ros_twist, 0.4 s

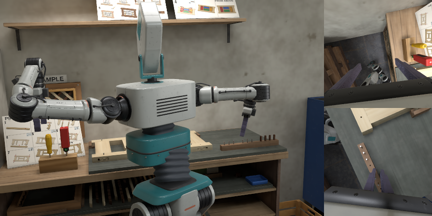R 86 -654 99, 17 11 -98, 52 -85 -1, 18. L 330 419 306, 0 0 -100, 88 -47 0, 128. Base. Camera -1072 835 620, 78 -60 -19, -62 -79 -4

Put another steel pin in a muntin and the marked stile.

right_twist: {linear: {x: -0.084, y: -0.080, z: -0.006}, angular: {x: -0.01, y: -0.03, z: 0.09}}
right_gripper: {position: 0.018}
left_twist: {linear: {x: 0.000, y: 0.000, z: 0.000}, angular: {x: 0.00, y: 0.00, z: 0.00}}
left_gripper: {position: 0.128}
cmd_vel: {linear: {x: 0.000, y: 0.000}, angular: {z: 0.000}}
